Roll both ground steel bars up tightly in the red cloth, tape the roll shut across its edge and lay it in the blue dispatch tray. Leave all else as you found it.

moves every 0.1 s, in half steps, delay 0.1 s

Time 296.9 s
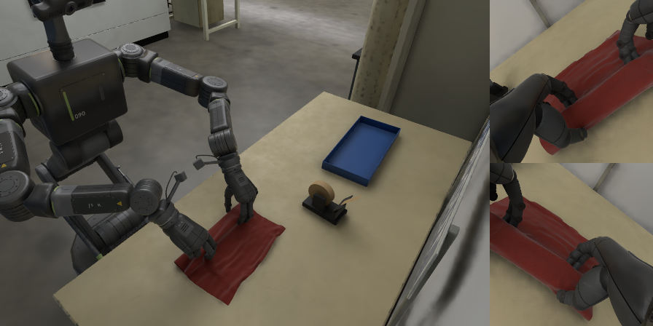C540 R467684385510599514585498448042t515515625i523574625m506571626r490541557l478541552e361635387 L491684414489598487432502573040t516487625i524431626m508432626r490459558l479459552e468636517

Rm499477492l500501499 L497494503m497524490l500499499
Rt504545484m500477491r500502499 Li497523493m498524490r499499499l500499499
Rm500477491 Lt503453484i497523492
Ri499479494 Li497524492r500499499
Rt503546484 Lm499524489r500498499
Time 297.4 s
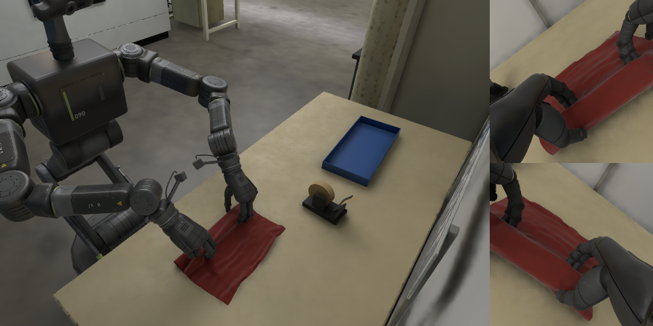C540 R467684385510598514585498448042t516515625i524573625m507571626r490543556l478542551e362635388 L491684414489598487432502573040t516487625i523431626m505433626r490458556l478458551e468636517

hold
Lt504452484
Rm498476491
hold
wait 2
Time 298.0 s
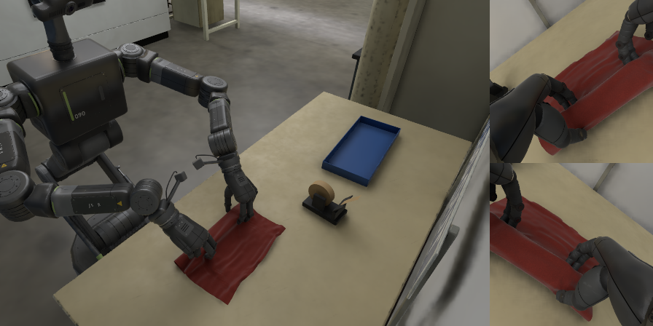C540 R467684385510599514585498448042t516515625i524573625m506570626r490543556l478542551e362635388 L491684414489598487432502573040t516488625i523431626m505433626r490457556l478458551e468637517

hold
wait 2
Lm501524489
hold
hold
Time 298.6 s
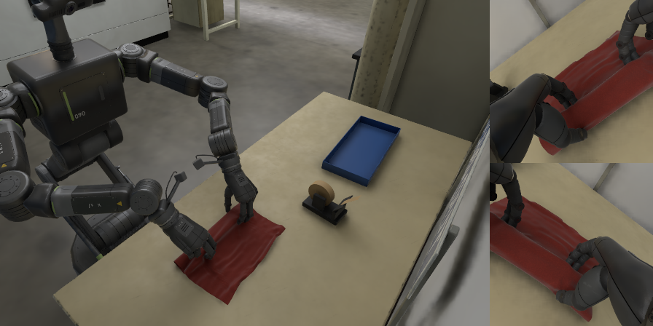C540 R467684385510599514585498448042t516515625i524573625m506570626r490543556l478542551e361635388 L491684414489598487432502573040t517488625i523432626m510433626r490457556l478458551e468636517

Lt502451484
Li497523492
hold
Ri498479494 Lm494525489
hold
Li497524492
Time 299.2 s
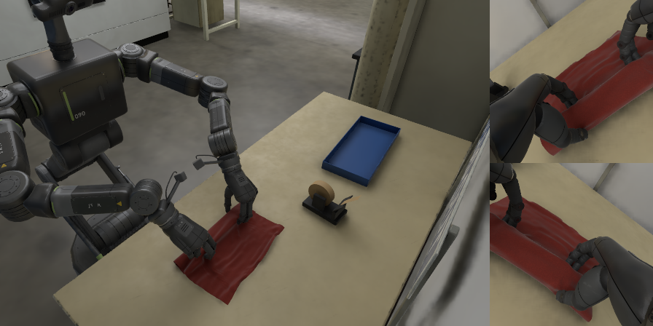C540 R467684385510599514585498448042t516515625i524573625m506570626r490543556l478542551e361635388 L491684414489598487432502573040t516488625i523432626m508434627r490457556l478458551e468636517

hold
hold
R494480506497500494500 L496480504497502497500
R490464507494500492500 L492466509494502494500
R484450513490500487500 L484452513491500489500
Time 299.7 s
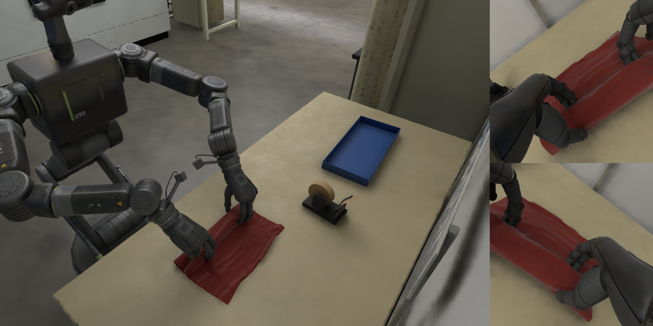C540 R467683385512598513585496448042t516515625i524573625m506570626r490543556l478542551e360634386 L491682414490598485432504574040t516488625i524432626m507434627r490457556l478458551e469636519

R476448518487500484500 L476450518489500486500
R468448527486500480500t503547484m499476490 L468446527484502482500
R459446533483498477500 L459446533482502479500
R453446538480498477500 L453446538482500476500
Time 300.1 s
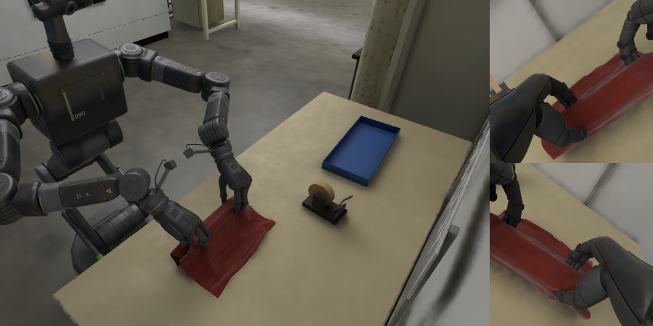C540 R463674389523597504584482449041t516515625i524571625m506570627r490543556l478542551e351634382 L486673417501597476434518573040t517488625i524432626m507434627r490457556l478458551e471635528

R449448540479500476500m500476490 L451448541482500476500
R451450541480500475500e456504487 L451450541482502476500
R452450540480500475500 L452452540480502475500
R456456536479500476500t503547483i497480494 L456456536480500477500e500508534
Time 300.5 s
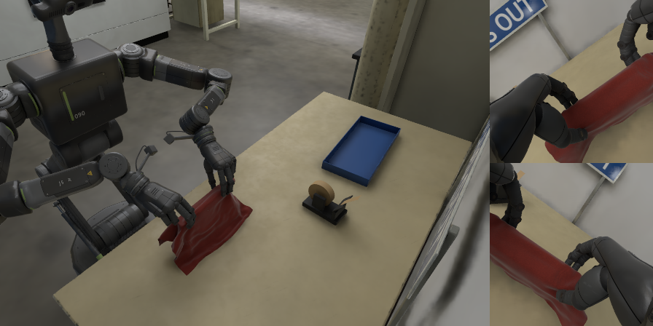C540 R454664396540591491579461453040t516515625i525570625m506570627r490543556l478542551e341635380 L477663425517592464438539569039t517488625i524433626m507435627r490457556l478458551e472638538

R461462531480500477500 L461460531480500477500t503450484m498524489e499508530
R470468524482498479500 L470468524483502477500t503450483e497510523
R479476518484498482500 L479478518486502480500e497514517
R484482513486500483500 L484484513486502483500e496514513
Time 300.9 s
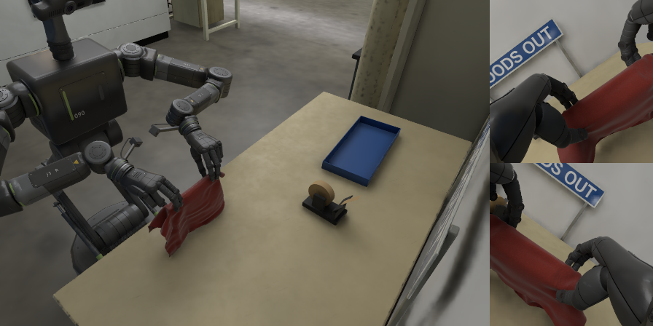C540 R447657401553582479572443459040t517515625i524570625m506569627r490543556l478542551e336638379 L471656430531582452446557562039t517488625i524433626m508435627r490457556l478458551e472640543

R489488509489500486500 L487488510489500486500
R493490507493500490500 L492490506
hold
L497494503499502499500
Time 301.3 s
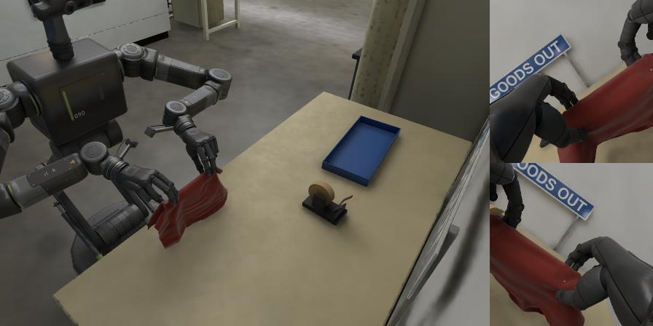C540 R446655402560576474566435463040t516515625i524570625m506569627r490543556l478542551e335640380 L470654431537576447450565558039t517488625i524433626m508435627r490457556l478458551e471642544

hold
hold
hold
Rm499476490
